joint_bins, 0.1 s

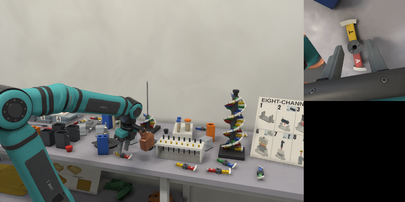R joints 2 -23 132 15 73 84, 402 47 39, -1 25 -97, 100 0 -1, 39. Base. Camera -493 -777 590, 78 57 -25, 58 -81 -1

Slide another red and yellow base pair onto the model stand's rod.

138 129 126 137 135 118 90 128 128 128
